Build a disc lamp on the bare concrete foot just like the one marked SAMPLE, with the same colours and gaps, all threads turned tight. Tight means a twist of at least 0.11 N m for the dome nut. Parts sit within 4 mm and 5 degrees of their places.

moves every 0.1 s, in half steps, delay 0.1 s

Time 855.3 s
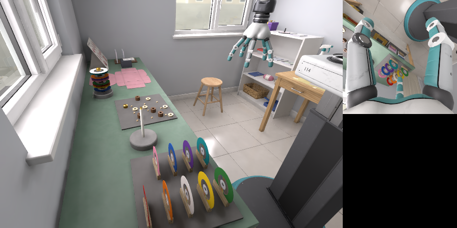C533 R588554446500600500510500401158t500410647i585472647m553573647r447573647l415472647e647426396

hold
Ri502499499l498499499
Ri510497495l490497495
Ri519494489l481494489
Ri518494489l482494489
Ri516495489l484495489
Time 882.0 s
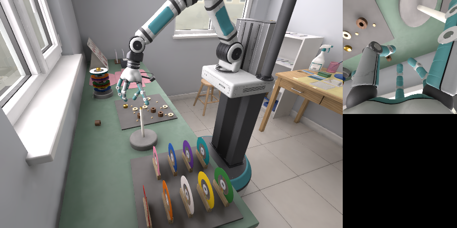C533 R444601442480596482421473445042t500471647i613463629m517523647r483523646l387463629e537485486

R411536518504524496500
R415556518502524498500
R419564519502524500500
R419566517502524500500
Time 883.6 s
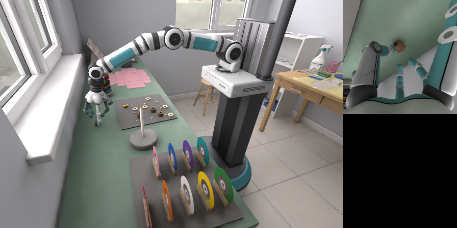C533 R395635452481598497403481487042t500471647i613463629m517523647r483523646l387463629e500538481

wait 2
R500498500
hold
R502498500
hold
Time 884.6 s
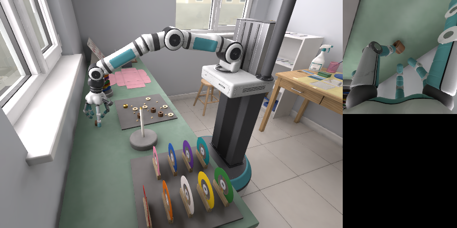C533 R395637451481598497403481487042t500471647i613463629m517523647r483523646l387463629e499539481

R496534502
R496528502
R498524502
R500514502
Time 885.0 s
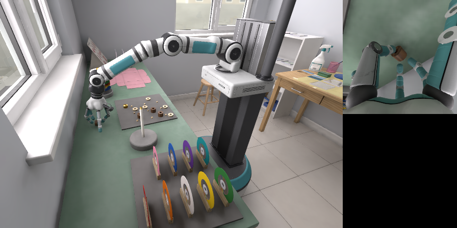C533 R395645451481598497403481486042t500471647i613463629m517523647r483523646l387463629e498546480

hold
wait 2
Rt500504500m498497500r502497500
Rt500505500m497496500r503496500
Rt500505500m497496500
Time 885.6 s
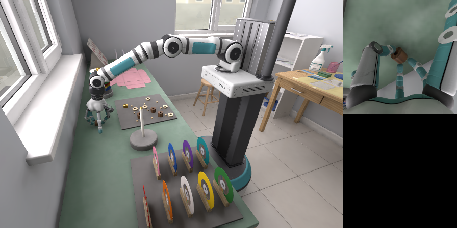C533 R394646451481598497403480486040t500472647i613463629m516523647r484523646l387463629e498547480

Rt500505500m497496500r503496500
Rt500505500m497496500r503496500
Rt500505500m497496500r503496500
Rt500501500m497495500r503496500
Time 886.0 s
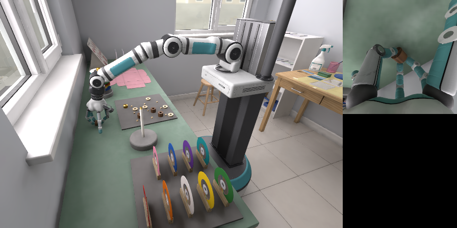C533 R394646451481598497403481486028t500479647i613463629m513518647r487518647l387463629e498547480

Rt500503498i499500501m498497498r502497498
Rt500508495i496501504m497495496r503495496l503501502
Rt500513494i494502505m494492495r506491495l506502505
Ri494502505l506502505
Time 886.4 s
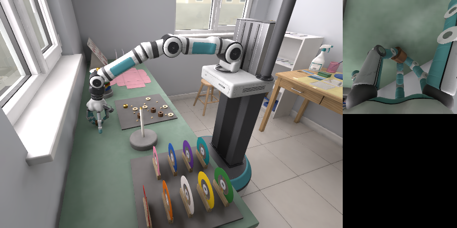C533 R394646451481598497403481486022t500481646i612463630m511515646r489516646l388464630e498547480

Ri494502505m496492497r504492497l506502505
Ri494502505m498492496r502492496l506502505
Ri494502505l506502505
R502486500500500502500i494502504l506502504
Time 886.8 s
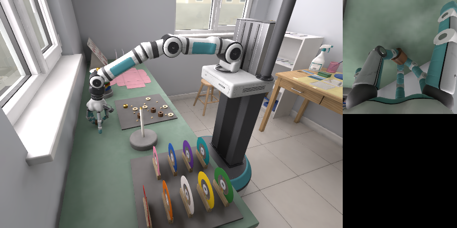C533 R394646451481598497403481486018t500483646i605466636m508515646r491515646l396466636e498547480

R504466500i494502504m499492497l506502504
R509460493499500510500
R519474484498502520500i495502503l505502503
R528488475497502528500
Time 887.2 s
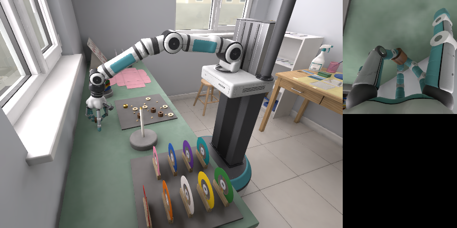C533 R395641450477597497404477486018t500482646i598468641m509515646r491515645l402468641e499540480

R532496471497502532500
R530498471497502532500i497501501r501492497l503501501
R526500476496502526500
R520500482498502520500i497501501l503501501
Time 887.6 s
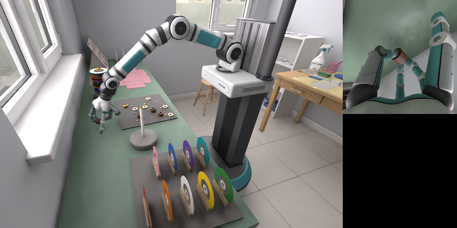C533 R400640444456590496411456488018t500482646i593470643m509514646r491515645l407470643e506525477

R519500484498500518500i497501501m499491496r501491496l503501501
R515498487498500518500
R515498489497502514500
R513498489497502512500
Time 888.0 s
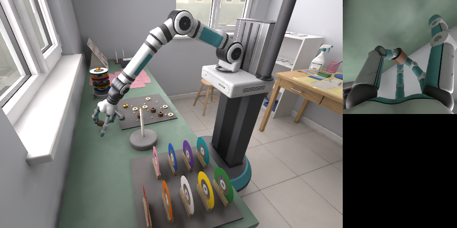C533 R403640440444582494418443489018t500482646i590471645m509514646r491514646l410471645e509520474

R513500491497500512500
R513500493499500512500
R511498491499502512500t500511494m500491496r500491496
R513500489497502514500
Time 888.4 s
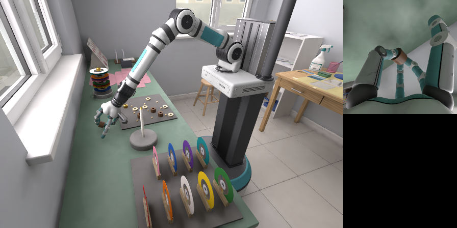C533 R406640438437577494423436491018t500482646i589471645m509514646r491514646l411471645e511519472

R517504486497500516500
R516504482496500518500
R513508485495500514500
R507516493497500508500
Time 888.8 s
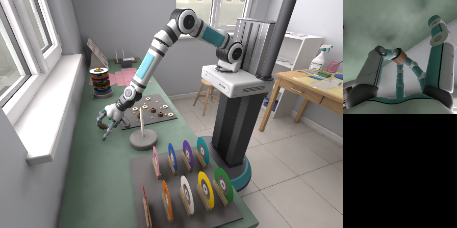C533 R408641434428569493431428492018t500482646i589471645m509514646r491514645l411471645e512519469

R502520498498500504500m501492497r500492497
R502518500
R502512502500500502500
hold
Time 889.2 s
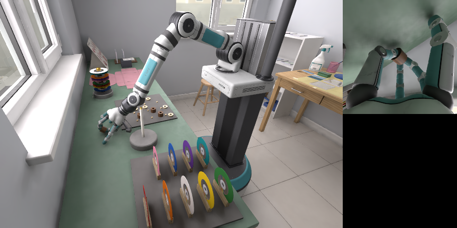C533 R409645433426566492434425493018t500482646i589471645m509514646r491514646l411471645e511522468

hold
Rm499493497r501493497
Rt500505498m501496499r500496499
Rt500499500m501500500r499500500
hold
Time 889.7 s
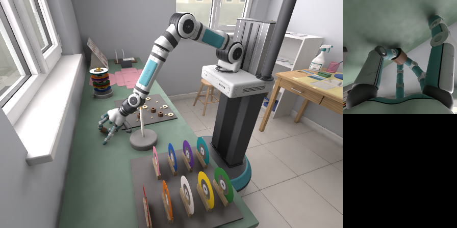C533 R409646433425566492435425493019t500482646i590472645m509514646r491514646l411472645e511523467

Rt500499500m501500500r499500500
Rm501501500r499501500
Rt500499500i502499499m501502500r498502500l498499499
Rt500495500i504498498m504505500r496505500l496498498
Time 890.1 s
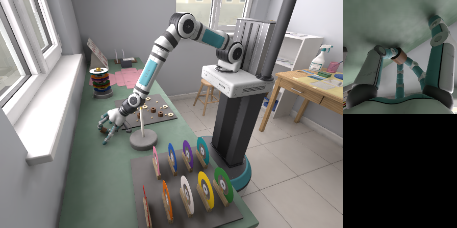C533 R409646433425566492435425493022t500480647i590472645m510515646r490516646l411472645e511523467

Rt500491499i509496495m505506500r495506500l491496495
Ri518493488l482493488
Rt500497500i518493488l482493488
Ri516494488m502501501l485494488
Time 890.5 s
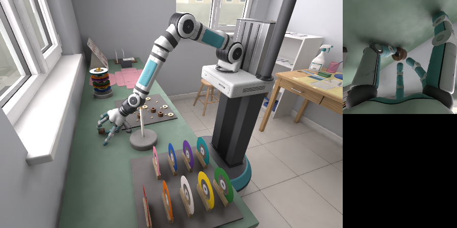C533 R409646433425566492435425493036t500473646i599468640m514521646r486521646l401468640e511523467

Ri507497494r499501500l493497494
Rt500499501i502499498
Rl497499497
Rt500499501
Rl497500498
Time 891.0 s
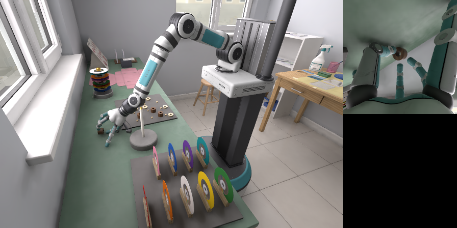C533 R409646433425566492435425493039t500473646i612463630m516522647r484523646l389463630e511523467

Rl498500498
R504498504l499500499
R512496505
R520494504
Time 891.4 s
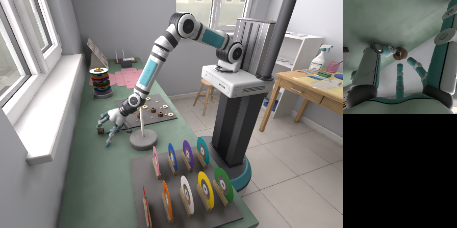C533 R410646433425566492435425493039t500473647i612463629m516522647r484523646l387463629e511523467

R522492504t500498501
R522476504t500499500
R520454504t500500499
R516442505t500501499
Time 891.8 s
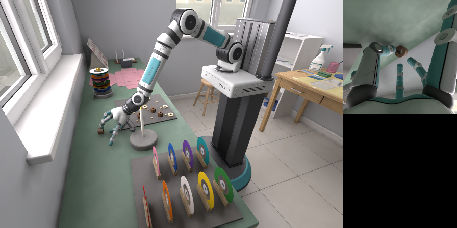C533 R414642434425566492435425493040t500472647i613463629m516522647r484523646l387463629e513519467

R512448505
R508466503
R504484502
hold
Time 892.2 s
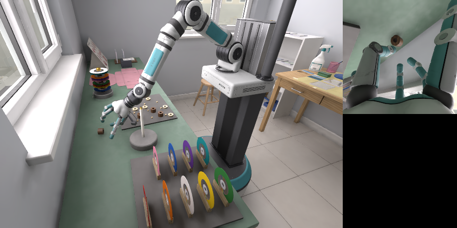C533 R417633434425566492435425493039t500472646i613463629m516522647r484523646l387463629e517510469

hold
R500498502500500498500
R496498502501500490500
R490500503502500482500
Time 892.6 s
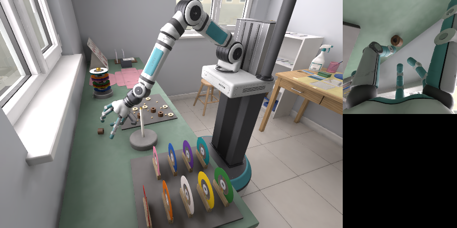C533 R417633434426567492433426493039t500472646i613463629m516522647r484523646l387463629e518510469

R490500503502502482500
R492500503503500484500
R494498501501500486500
R492498503501500488500
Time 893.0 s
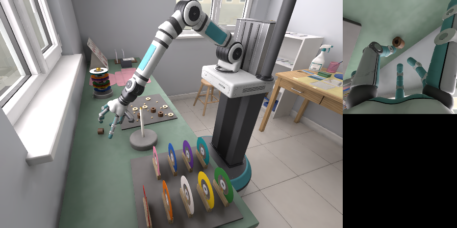C533 R415634434435576494424435492039t500472646i613463629m516522647r484523646l387463629e517511470

R494498501501500488500
R492498501501500486500
R492498501503500486500
R492500503503500484500
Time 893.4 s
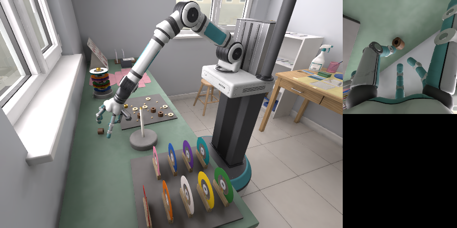C533 R413634434443582495419443492039t500472646i613463629m516522647r484523646l387463629e515512471

R492500503501500484500
R490500501500500482500
R488502501504498474500
R484500497503498468500
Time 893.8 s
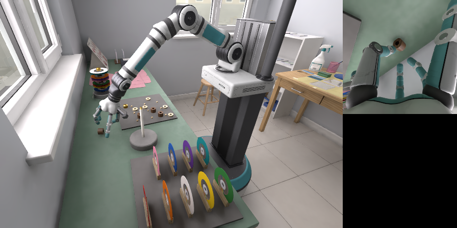C533 R411635434454589496412454491039t500472646i613463629m516522647r484523646l387463629e513515472

R482502498503498466500
R482502500503500466500
R484502499501500470500
R486500499502500476500
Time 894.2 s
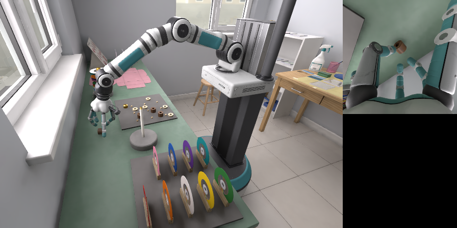C533 R407636433478598498403478489039t500472646i613463629m516522647r484523646l387463629e506528472

R488500501502500480500
R492500503501500484500
R496500502501500490500
R498498502501500494500
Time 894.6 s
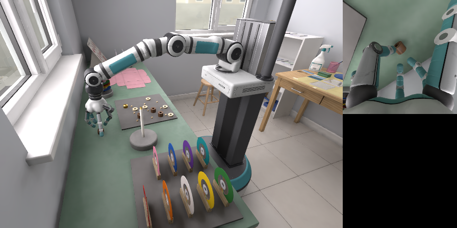C533 R405636433492600499401492489039t500472646i613463629m516522647r484523646l387463629e502544472

hold
hold
hold
hold
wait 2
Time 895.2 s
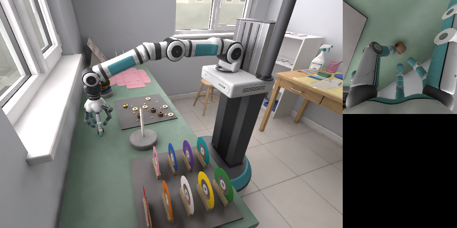C533 R405636433494600500401494489039t500472646i613463629m516522647r484523646l387463629e501550471

hold
R504496504
hold
hold
hold
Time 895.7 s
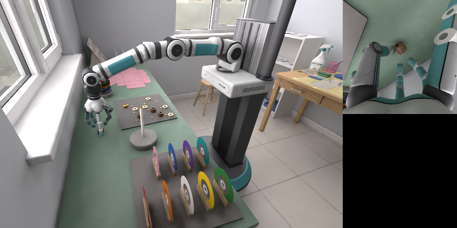C533 R405636433494600500401494489039t500472646i613463629m516522647r484523646l387463629e501549471

R500514502500498500500
R500530502500496500500
R502536502
R500530502
